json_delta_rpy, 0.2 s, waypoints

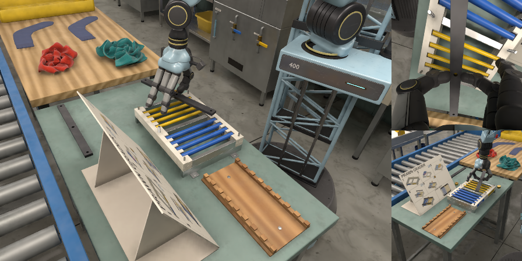R 461 -354 874, 4 0 -100, 100 -1 4, 18, tips 0 -24 159, 30 95 176, 0 17 161, -30 101 174. Base. Camera 1130 180 1415, -65 -42 -63, -58 81 5

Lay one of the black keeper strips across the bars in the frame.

{"arm": {"position": {"x": -4.5, "y": 33.7, "z": 0.9}, "rotation": {"roll": 0.0, "pitch": 0.0, "yaw": -9.5}, "grip": 0.02, "thumb": {"thumb_x": 0.0, "thumb_y": 9.0, "thumb_z": -5.0}, "index": {"index_x": 0.0, "index_y": -0.4, "index_z": 0.2}, "middle": {"middle_x": 0.0, "middle_y": -13.0, "middle_z": -7.0}, "ring": {"ring_x": 0.0, "ring_y": 6.0, "ring_z": -4.3}}, "base": {"forward": 0.1, "left": 0.0, "turn_left": 0.0}}
